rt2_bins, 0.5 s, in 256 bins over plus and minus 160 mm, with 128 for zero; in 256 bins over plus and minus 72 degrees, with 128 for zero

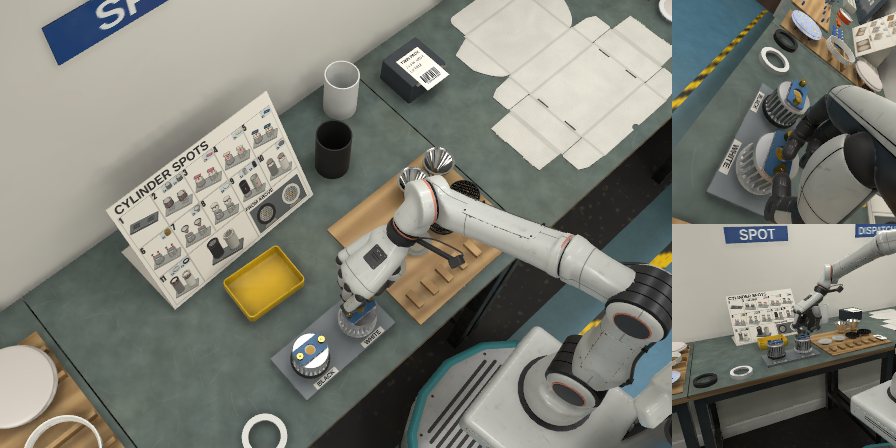R 487 164 91, 1 -1 -100, 21 98 -1, 7, tips 24 46 154, 25 88 156, 9 62 105, -14 57 94, -31 55 84. Base. Camera 214 678 1566, 26 -36 -89, -76 -65 4

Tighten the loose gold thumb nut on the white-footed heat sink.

0 128 130 125 129 127 198 241 128 128 128 128 128 128 128 128 128 128 128 128 128 128 128 128 128 128
